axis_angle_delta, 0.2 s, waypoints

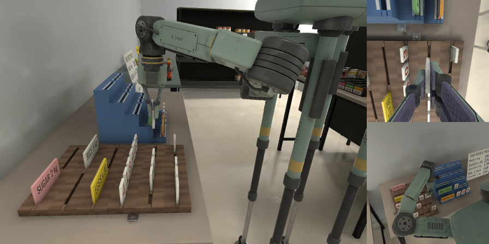R 588 89 144, 0 0 -100, -100 0 0, 5. Base. Camera 540 790 400, -6 -92 -38, -100 6 3

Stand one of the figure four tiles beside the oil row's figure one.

position: 0.4 -5.5 2.1; rotation: -0.98 0.15 -0.13 0.2; gripper: 0.0
